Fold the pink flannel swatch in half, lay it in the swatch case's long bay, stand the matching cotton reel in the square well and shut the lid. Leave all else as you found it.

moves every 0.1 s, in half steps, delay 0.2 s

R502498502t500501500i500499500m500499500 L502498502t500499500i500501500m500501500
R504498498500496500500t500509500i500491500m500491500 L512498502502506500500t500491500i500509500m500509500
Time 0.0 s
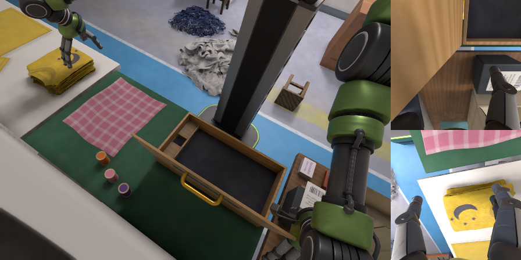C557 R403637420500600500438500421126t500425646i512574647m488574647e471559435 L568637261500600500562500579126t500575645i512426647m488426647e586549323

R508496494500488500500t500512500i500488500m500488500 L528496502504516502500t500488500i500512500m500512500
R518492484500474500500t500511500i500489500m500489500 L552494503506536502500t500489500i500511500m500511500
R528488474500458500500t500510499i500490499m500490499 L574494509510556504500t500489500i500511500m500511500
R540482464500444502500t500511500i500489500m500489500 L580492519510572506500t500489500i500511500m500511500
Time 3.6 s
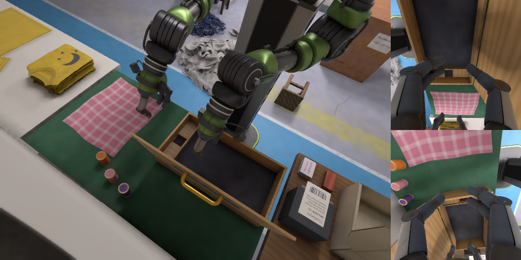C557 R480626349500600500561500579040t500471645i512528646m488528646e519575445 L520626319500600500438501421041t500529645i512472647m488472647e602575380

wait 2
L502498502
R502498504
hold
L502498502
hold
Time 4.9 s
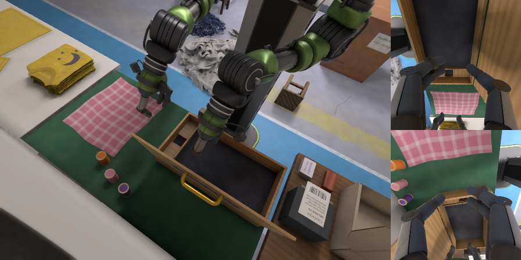C557 R480626350500600500562500579040t500471645i512528646m488528646e518575446 L520626319500600501439501421041t500529645i512472647m488472647e601576382

R492500506500500498500 B502461505
B502454506
B503447507
B503442507
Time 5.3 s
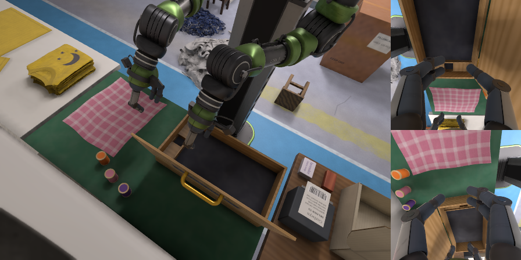C557 R469626356500600500560500580040t500471645i512528646m488528646e504575454 L510626326500600501440501420041t500529645i512472647m488472647e589576391

B503439508
B503437508
B504436508
B503437508
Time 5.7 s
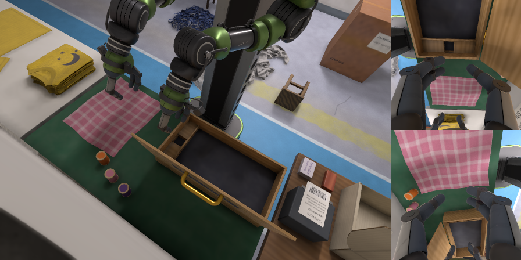C557 R450626369501600500559499581040t500471645i512528646m488528646e482575467 L491626339500600500442501419041t500529645i512472647m488472647e568576406

B503440508
B503444507
B503450506
R506498500 B502457506
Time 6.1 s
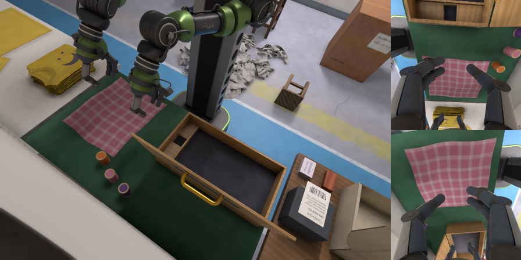C557 R429626381501600500557499582040t500471645i512528646m488528646e460575480 L471626353501600500444501417041t500529645i512472647m488472647e547576421

B501466505
B501475504
B501484502
hold
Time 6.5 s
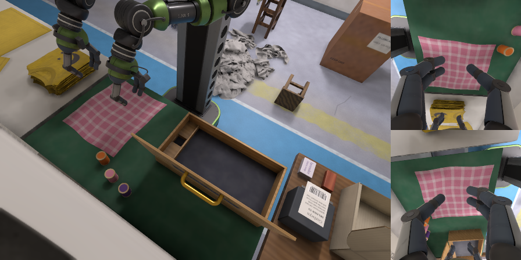C557 R415626389501600500555499583040t500471645i512528646m488528646e446575487 L457626361501600500445501417041t500529645i512472647m488472647e535576430

hold
hold
hold
hold
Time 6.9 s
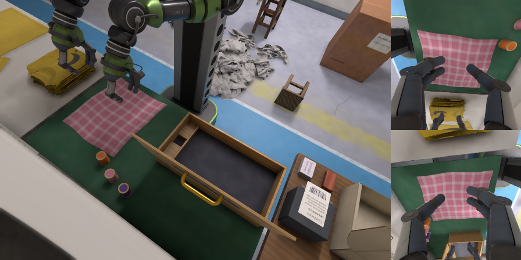C557 R414626390501600500555499583040t500471645i512528646m488528646e445575488 L456626362500600500445501416041t500529645i512472647m488472647e533576431

hold
R498500504
R500508502e500508498 L500506502e498508498
R502520500e500522498 L502522500e498522498
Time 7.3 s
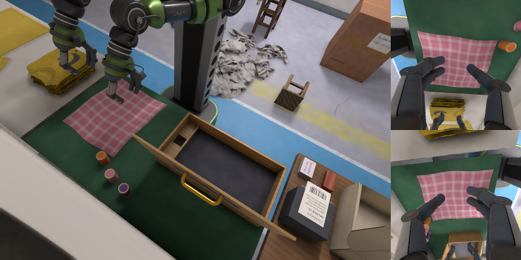C557 R414626390501600500555499583040t500471645i512528646m488528646e445575488 L456626362500600500445501416041t500529645i512472647m488472647e533576430

R502538500e500538498 L504538500e498538500
R502552500e500548498 L502552502e500548500
R502562502e500552500 L502562502e500552500
R500558502e500552500 L500558502e500552500
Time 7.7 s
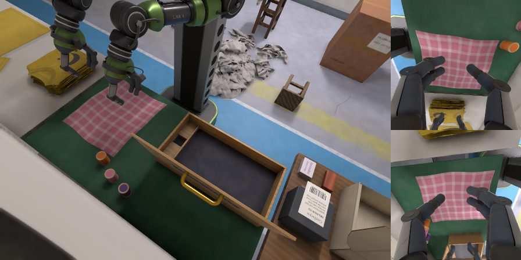C557 R414631390501600500555499583040t500471645i512528646m488528646e445581488 L456631362500600500445501416041t500529645i512472647m488472647e533581431

R500554502e500552500 L500554502e498552500
R500550502e500552498 L500550502e498552498
R502550502e500552498 L502550502e498552500
R502550502e500552498 L502550502e498552500
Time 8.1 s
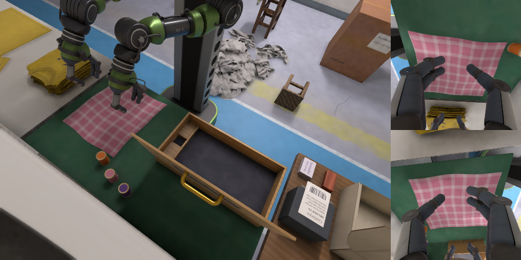C557 R414641390501600501555499583040t500471645i512528646m488528646e445590488 L456641362500600500445501416041t500529645i512472647m488472647e533590431

R502548502e500552498 L502548502e498552498
R502542502e500552498 L500544502e498552498
R500532502e500546498 L500532502e498546498
hold
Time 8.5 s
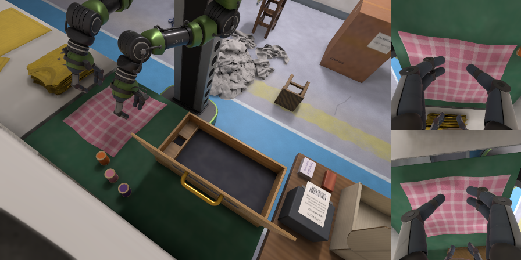C557 R414650390501600501555499583040t500471645i512528646m488528646e445599488 L456650362500600501445501416041t500529645i512472647m488472647e533599431

hold
R502498500
hold
hold
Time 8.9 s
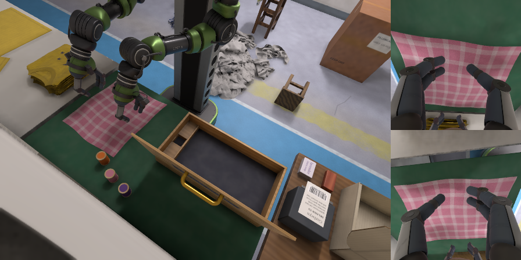C557 R414653390501600500555499583040t500471645i512528646m488528646e445603488 L456653362500600500445501416041t500529645i512472647m488472647e533603431

hold
R504518498 L508518492
R508534494 L514534486500502500500
R510544494 L518544484
R510542494 L514542488
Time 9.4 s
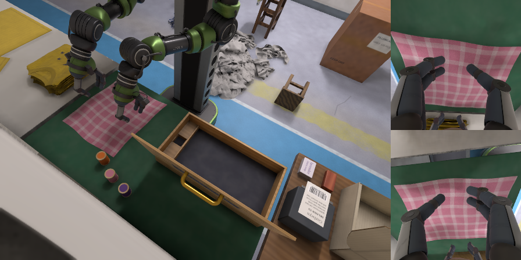C557 R414655390501600501555499583040t500471645i512528646m488528646e445603488 L457655362500600500445501416041t500529645i512472647m488472647e533603430

R506534498 L508534494
R504524500 L504524500
R500516502 L502516502
R500510502 L500510502
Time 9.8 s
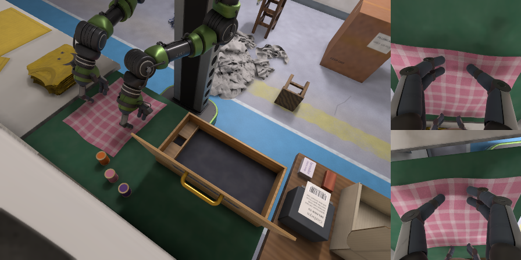C557 R416662388501600501555499583040t500470645i512528646m488528646e445603487 L459662359500600501444501417041t500529645i512472647m488472647e533603430

hold
R500502502500502500500
hold
hold
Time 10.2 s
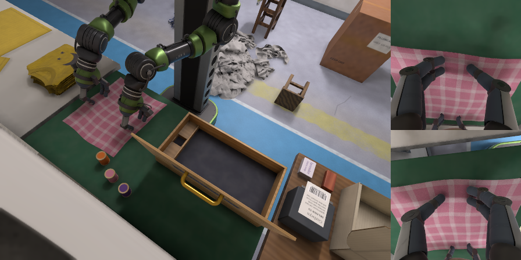C557 R416664388500600500555499583040t500471645i512528646m488528646e445603487 L459664359500600501444501417041t500529645i512472646m488472647e533603430

hold
R500504502t500508500i500492500m500492500 L502504502500500500500t500492500i500508500m500508500
Rt500512500i500488500m500488500 Lt500489500i500512500m500512500
R500506502 L500506502t500489500
R500508502t500510497i500489498m500493498 L500506498500500500500t500495499i500505499m500506499
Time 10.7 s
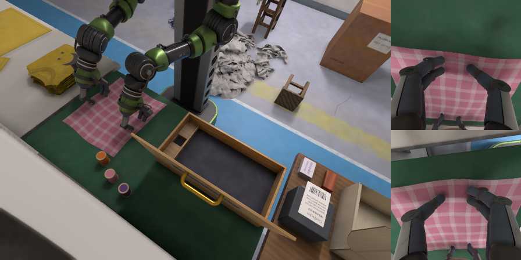C557 R416664388500600500556500583037t500473646i512528647m488526647e445603487 L459664360501600501444501417037t500526645i512473647m488473647e533603430

Rt500520491i500479493m500485494 L498508496t500485494i500516495m500515495
R498508498502500500500t500526486i500472490m500479491 L496508496500500500500t500476488i500524491m500523491
R498508498t500522489 L498508496500500500500t500475487i500527491m500522491
Rt500510496i500487496m500489497 L498504498502500500500t500483491m500515494
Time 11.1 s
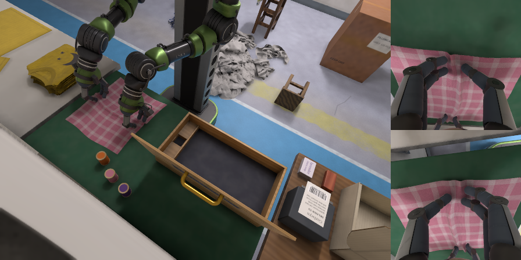C557 R416664389501600501556499583006t500490641i512515644m488512644e445603486 L459664360501600502445502417015t500513643i512477646m488484645e533603430

R502502502502498498500t500504500i500493498m500494499 Lt500491497i500511497m500510498
Rt500499502i500497500m500498500 L502502502502500498500t500495499i500508498m500507499
R500504502t500497503i500499501m500500501 Lt500497500i500505499m500504499
Rt500495504i500501501m500501501 Lt500500501i500503500m500502500
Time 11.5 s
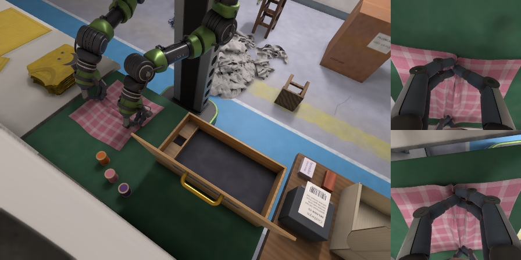C557 R416664388501600502556498583000t500498638i512508643m488506643e445603486 L458664360501600503445503417000t500504639i512490643m488492643e532603429

Rt500493505i500502502m500503502 Lt500502503i500501501m500500501
Rt500493505m500503502 Lt500504503i500500501m500498501
Rt500494504i500503502 Lt500505503i500499501m500498501
Rt500496502 Lm500498501
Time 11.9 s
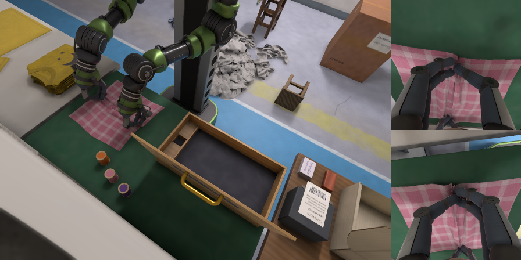C557 R416664388502600502555497583000t500494642i512508644m488508644e444603485 L458664359502600503445504417000t500506641i512490644m488491644e532603429

Lt500504502i500498501m500497501
Rm500502501 Lm500497502
hold
Rt500500501i500500501m500499500 Lt500500501i500501500m500501500
Rt500505498i500496499m500495499 Lt500495498i500505499m500505499
Rt500508496i500493498m500492497 Lt500492496i500508497m500508497
Rt500509496 Lt500491496
R500502502i500493498 L502502502i500507498
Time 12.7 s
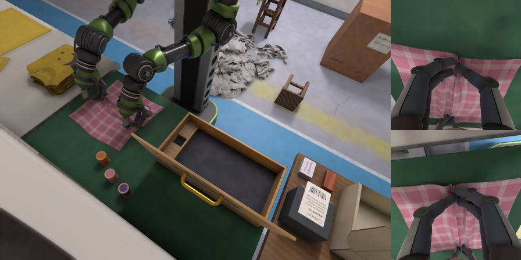C557 R416664388502600502555497583000t500494643i512508644m488507645e445603486 L458664359502600503445504417000t500507643i512490645m488491645e532603429

R500496502 L502496500
R500488502 L502488500
R500480502m500493497 L502478502i500507498
R500474502i500493497 L502474502i500507497m500507498
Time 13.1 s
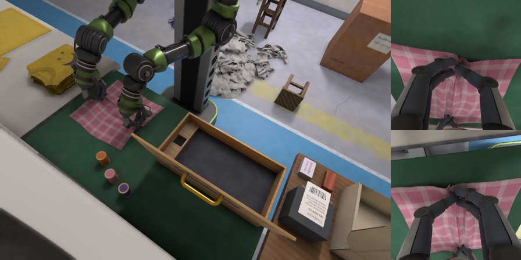C557 R416664388502600503555497583000t500495642i512507645m488506644e445603486 L459664359502600503445504417000t500506642i512491645m488492644e532603429

R502474502 L502474502i500507497
R502480502 L502482502
Li500507497
hold
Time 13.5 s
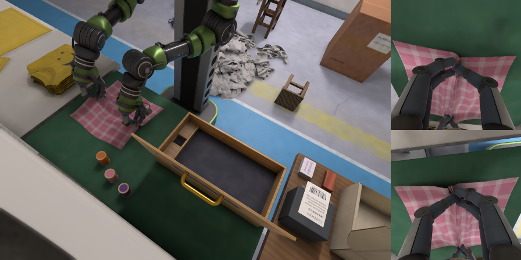C557 R416660389502600503555497583000t500495642i512507645m488506644e445603486 L459660360502600503445504417000t500506642i512491645m488493645e532603429

hold
hold
hold
R500484502500502500500 L500484502
